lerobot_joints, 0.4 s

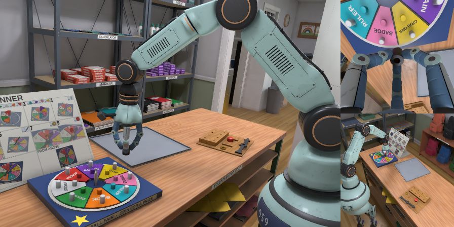R joints 30 35 90 3 50 68, 470 -278 130, -1 -1 -100, -17 -99 1, 18, tips 0 -17 146, 15 9 146, -14 8 146. Torso joints 306. Base. Camera 570 582 502, -26 -93 -27, -97 24 10
{"j1.pos": 30.1, "j2.pos": 35.2, "j3.pos": 90.3, "j4.pos": 2.9, "j5.pos": 49.7, "j6.pos": 67.8, "grip.pos": 13, "thumb_x.pos": 0.0, "thumb_y.pos": -17.4, "thumb_z.pos": 146.4, "index_x.pos": 15.5, "index_y.pos": 8.6, "index_z.pos": 145.7, "middle_x.pos": -14.4, "middle_y.pos": 7.7, "middle_z.pos": 146.3, "t1.pos": 305.6, "forward.pos": 0.0, "left.pos": 0.0, "turn_left.pos": 0.0}

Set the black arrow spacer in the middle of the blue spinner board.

{"j1.pos": 22.4, "j2.pos": 42.0, "j3.pos": 77.5, "j4.pos": 2.3, "j5.pos": 55.6, "j6.pos": 80.0, "grip.pos": 2, "thumb_x.pos": 0.0, "thumb_y.pos": -7.2, "thumb_z.pos": 141.2, "index_x.pos": 3.2, "index_y.pos": 1.5, "index_z.pos": 139.1, "middle_x.pos": -1.6, "middle_y.pos": -0.2, "middle_z.pos": 139.3, "t1.pos": 305.6, "forward.pos": 0.0, "left.pos": 0.0, "turn_left.pos": 0.0}
